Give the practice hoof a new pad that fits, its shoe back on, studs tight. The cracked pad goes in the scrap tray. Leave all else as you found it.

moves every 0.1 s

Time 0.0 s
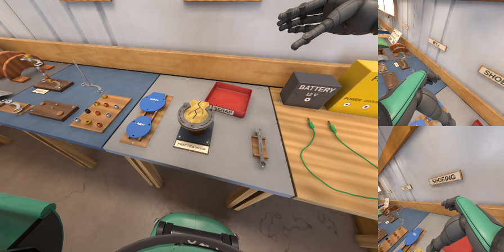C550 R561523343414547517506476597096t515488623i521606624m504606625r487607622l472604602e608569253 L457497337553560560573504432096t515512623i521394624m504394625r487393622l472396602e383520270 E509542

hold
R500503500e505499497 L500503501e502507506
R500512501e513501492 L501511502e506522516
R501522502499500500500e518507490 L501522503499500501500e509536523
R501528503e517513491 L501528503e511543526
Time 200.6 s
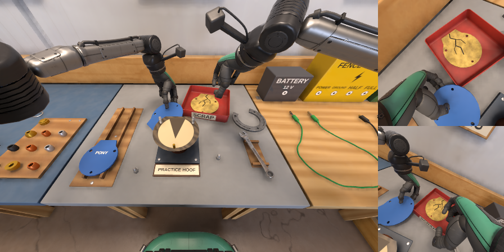C548 R519555337473596500501500600021t516522606i517572608m506543574r490540567l479539560e607527273 L481583355501583444471447420039t515480624i524426625m506426625r490460566l478461560e428524291 E500534

hold
hold
Lt500496500i500504500m500504500
hold
Lt500496500i500504500m500504500
Lt500497500i500504500m500504500
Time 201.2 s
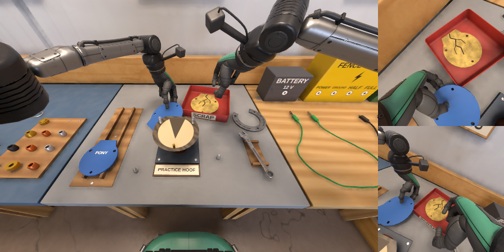C548 R519555337473596500501500600021t516522606i517572608m506543574r490540567l479539560e607527273 L481583356501583444471447420031t515476624i524430625m506430625r490460566l478461560e427524291 E500534

Lt500497500i500504500m500504500
Lt500497500i500504500m500504500
Lt500497500i500504500m500504500
Lt500497500i500504500m500504500
Lt500497500i500504500m500504500
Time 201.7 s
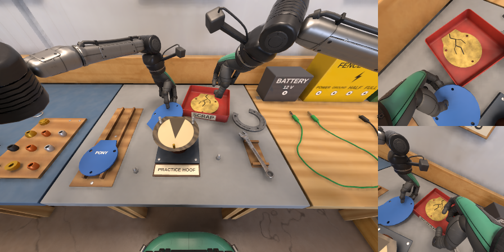C548 R519555337473596500501500600021t516522606i517572608m506543574r490540567l479539560e607527273 L481583356501583444471447420020t516472624i524437625m506437625r490460566l478461560e427524291 E500534

Lt500497500i500504500m500504500
Lt499496500i500505500m500504500
Li500505500m500505500
Lt500496500i500505500m500505500
Lt500501500i499500500m500505500
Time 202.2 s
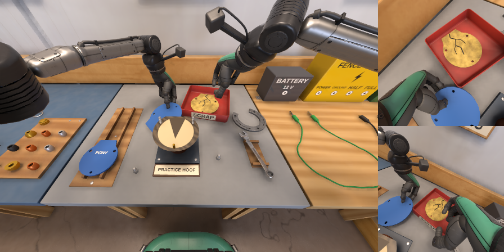C548 R519555337473596500501500600021t516522606i517572608m506543574r490540567l479539560e607527273 L481583355501583444471447420011t515469624i524442626m506444625r490460566l478461560e427524291 E500534

Li500499500m500505500
Lm500503500
Lt501488497i499507498m500504497r500500499l501500499
Lt502478493i498512496m499508495r500500497l501500497
Lt503471489i497515495m499512493
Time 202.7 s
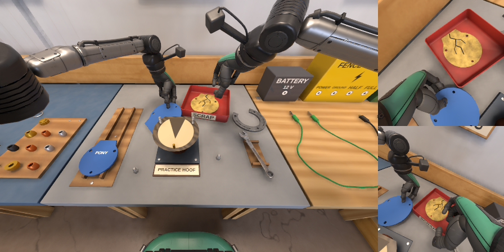C548 R519555337473596500501500600021t516522606i517572608m506543574r490540567l479539560e607527273 L481583355501583444471447421006t515467624i523444625m506446625r490460565l479461559e427524291 E500534

Lt503474489m499512493r500500497l501500497
Lt503474490i498513495m499512493r500500497l501500497
Lr500500497
Lr500500497l500500498
Lr500500497l500500498
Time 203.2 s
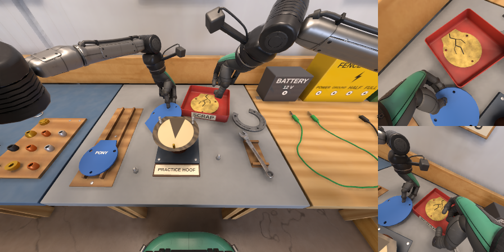C548 R519555337473596500501500600021t516522606i517572608m506543574r490540567l479539560e607527273 L481583355501582443472446421004t515465624i525445625m507447625r490460560l479461554e428524291 E500534

hold
Lr500499498l500499498
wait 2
L500492499r499499499l500499499
L499484498
L498477496501500499500
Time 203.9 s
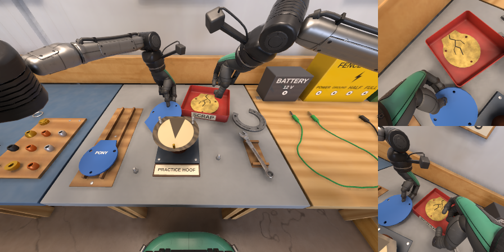C548 R519555337473596500501500600021t516522606i517572608m506543574r490540567l479539560e607527273 L481580355501582443472446421003t515465624i524446625m507447624r490458557l479459551e427522291 E500534

L496475494t503475489r500499499l500499499
L496473492
L495471492t503474489i497512495m498511495r500499499
L495470491501501500500e490483492
L493470491503502500500
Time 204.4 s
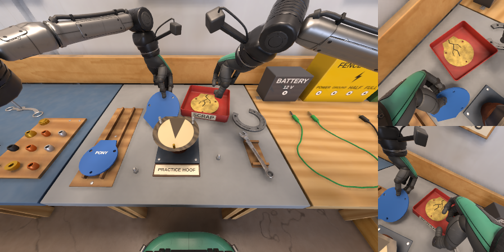C548 R519555337473596500501500600021t516522606i517572608m506543574r490540567l479539560e607527273 L478567351501583444471447420000t515464624i524449624m503450623r490457556l478458551e422516288 E500534

L488472494508503499500t504473488i497509496m502509496
L483475496513505498500
L480477497516506498500
L478478497517507498500
L472480498518507498500e464496475
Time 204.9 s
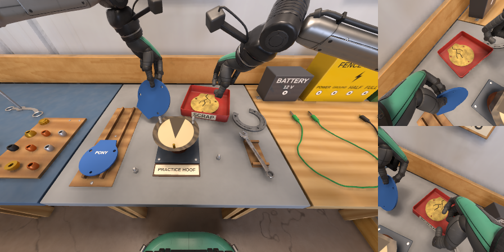C548 R519555337473596500501500600021t516522606i517572608m506543574r490540567l479539560e607527273 L470554350499593464462467413000t515465624i524450623m506450623r490457556l478458550e408510280 E500534

L464484497518507498500t503472488i497508497m499508497e460501470
L455488496517507498500e458506465
L450491495516506498500
L452494496515505499500
L461495497512505499500i497510495m500510494
